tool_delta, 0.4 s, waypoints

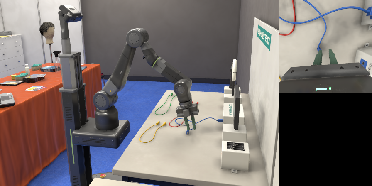R 257 635 1469, 22 97 -6, 94 -23 -27, 22. Base. Camera 1472, -1 28 96, 100 3 0

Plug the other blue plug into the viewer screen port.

R500492503510501500500 B500500500
